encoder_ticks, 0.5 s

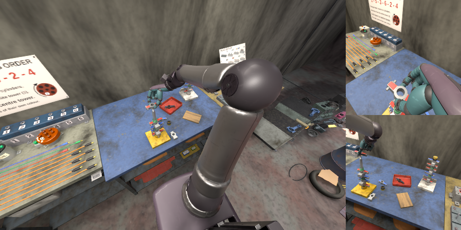R joints 40 21 35 98 40 58 -51, 507 69 1181, -27 42 -87, 84 54 0, 13, tips 16 27 124, 17 64 125, 7 45 63, -10 43 56, -22 42 51. Torso joints 755. Base. Head -19 48. Camera 16 127 1639, 63 -22 -75, -33 -94 0
2506,2283,2442,3161,2501,2707,1469,13,16,27,124,17,64,125,7,45,63,-10,43,56,-22,42,51,755,0,0,2048,1826,2597

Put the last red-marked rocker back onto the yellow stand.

2499,2331,2441,3192,2502,2650,1418,0,20,49,117,19,43,118,7,45,63,-10,43,56,-22,42,51,755,0,0,2048,1828,2597
